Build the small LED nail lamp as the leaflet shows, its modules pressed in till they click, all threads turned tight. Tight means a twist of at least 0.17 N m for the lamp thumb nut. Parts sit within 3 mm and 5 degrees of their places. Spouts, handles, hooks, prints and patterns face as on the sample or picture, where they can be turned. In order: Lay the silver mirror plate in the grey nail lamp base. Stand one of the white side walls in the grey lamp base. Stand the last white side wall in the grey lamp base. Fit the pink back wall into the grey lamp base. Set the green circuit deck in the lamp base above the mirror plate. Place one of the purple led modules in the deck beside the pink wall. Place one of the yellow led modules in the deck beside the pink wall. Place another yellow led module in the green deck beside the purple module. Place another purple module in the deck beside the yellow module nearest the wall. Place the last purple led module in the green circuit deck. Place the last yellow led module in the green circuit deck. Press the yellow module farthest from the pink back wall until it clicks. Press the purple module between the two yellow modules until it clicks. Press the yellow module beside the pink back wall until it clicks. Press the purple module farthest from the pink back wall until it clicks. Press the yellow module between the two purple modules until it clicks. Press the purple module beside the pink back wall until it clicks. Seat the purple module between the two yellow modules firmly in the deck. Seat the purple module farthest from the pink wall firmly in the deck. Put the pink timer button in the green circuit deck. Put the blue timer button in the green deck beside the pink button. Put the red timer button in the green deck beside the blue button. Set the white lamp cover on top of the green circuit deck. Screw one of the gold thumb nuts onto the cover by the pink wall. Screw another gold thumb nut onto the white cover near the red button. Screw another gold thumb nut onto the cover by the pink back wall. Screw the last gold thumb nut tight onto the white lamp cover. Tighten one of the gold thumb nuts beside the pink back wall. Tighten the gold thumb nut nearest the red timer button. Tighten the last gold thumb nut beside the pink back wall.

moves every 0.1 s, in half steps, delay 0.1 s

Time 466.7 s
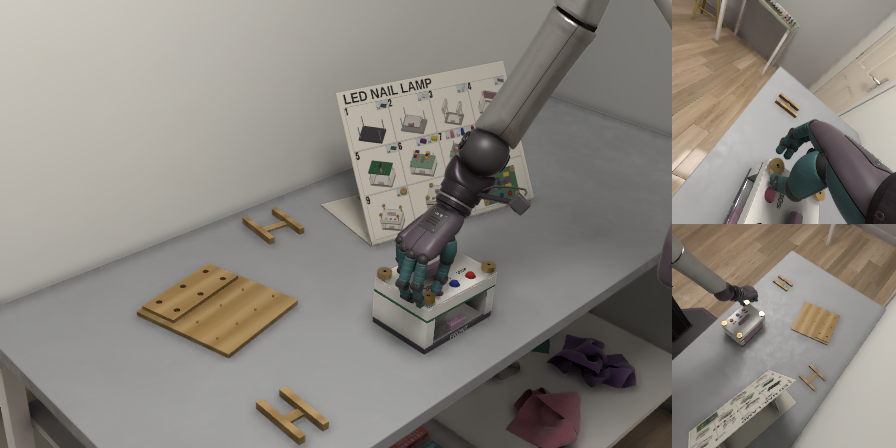C529 R543694544498600500431499428029t516524624i524568625m507568625r490541565l478540558e604565568

R511500502501354496500r500500501
R511502504501356496500t499505500i499495500m500495500l501499502
R509506504501392496500t500505500
R509510502t500505500i500494500m500495500
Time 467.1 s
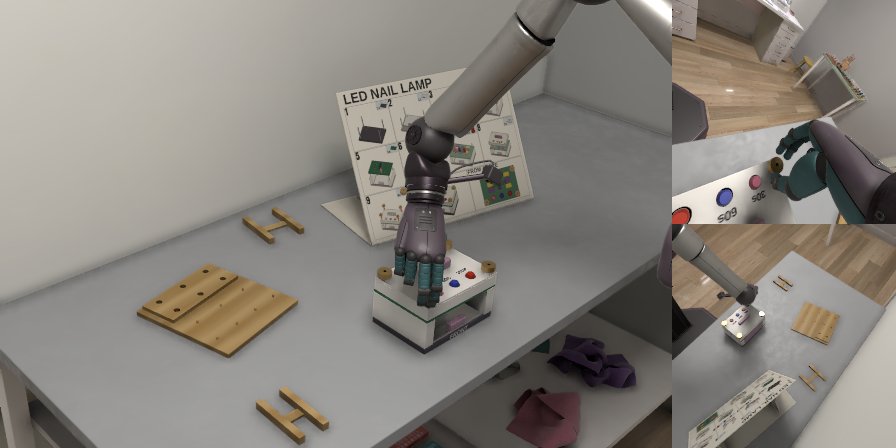C529 R543693543499600500502500400024t515527624i524566626m507566625r490540566l479539559e592570559

R506510501502474498500t500501500i500499500m500499500
R504506501500496500500t500505499i500497499m500498499r500500499l500500499
R504504499500538500500t501511497i499495498m499496498r500500497l500500497
R504502499500586500500t501509497i499496498l501500497e538470529
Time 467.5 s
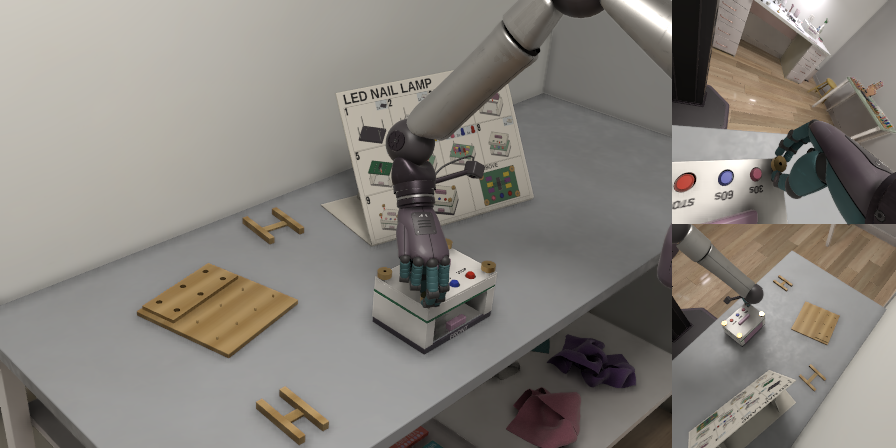C529 R544694544500600500520500402020t515529625i524564626m507564625r490540566l479539560e588574557

R506500499500624500500t501510498i499495499m500496499r500500497
R504498497498642500500t502511497i499495499m500496499r500500497l501501497e568452545
R504498499498638500500t502512497i499494499m500496499
R504500499500630500500t503515496r500500497
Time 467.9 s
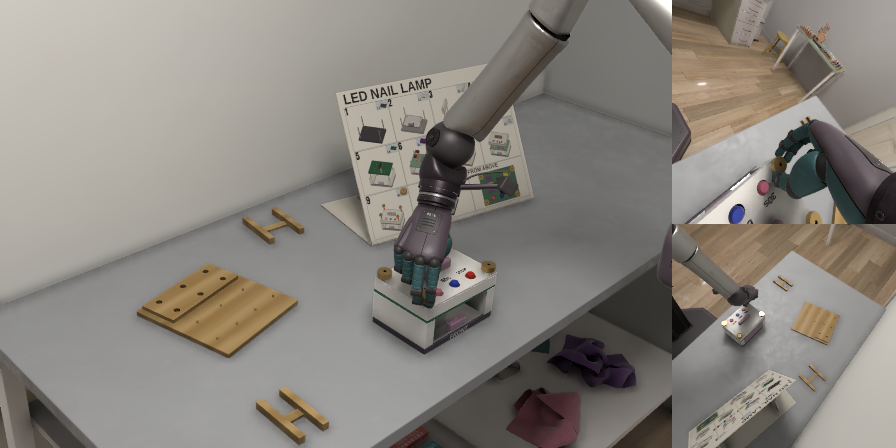C529 R544695544500600500456500410018t514529624i524562625m506561625r490540562l479540556e595568562

R504502499500616500500r500500497l500500498
R507502496500598498500l500500498
R507500496500582498500t502515496r500501497l500500498e653644661
R506498499500572498500e635658632
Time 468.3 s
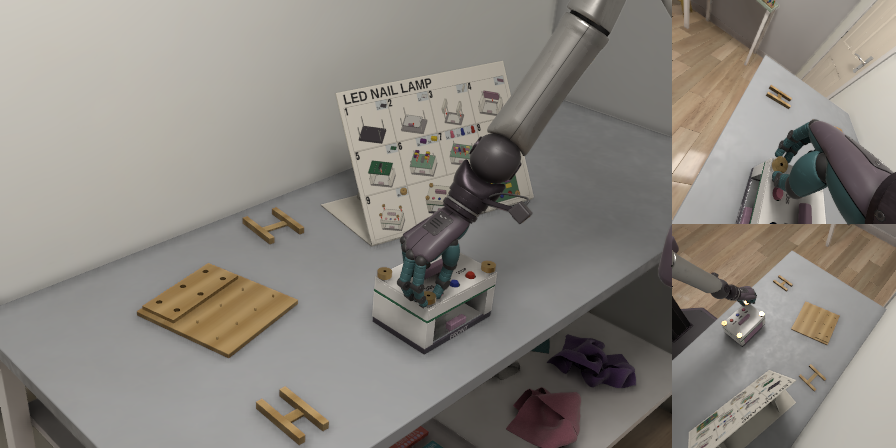C529 R544695544499600500414500449017t514529624i524561625m506561625r491540559l479540553e611569577

R502494500500570500500t505513497m500494498l500501499
R500496500500586502500
R498496500501606504500i499494498m500491497r499501499l500501499
R498496498501628504500e479638508
